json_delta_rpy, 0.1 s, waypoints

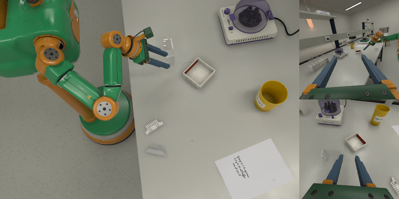R 419 -149 97, 67 1 -74, 0 -100 0, 38. L 272 348 255, 62 -78 -7, -78 -62 -4, 80. Camera 382 -607 914, -4 36 -93, 99 -12 -9

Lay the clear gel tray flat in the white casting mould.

{"right": {"position": {"x": -4.2, "y": 49.7, "z": -0.1}, "rotation": {"roll": 0.0, "pitch": -4.5, "yaw": 0.6}}, "left": {"position": {"x": 0.4, "y": 0.0, "z": 0.4}}}
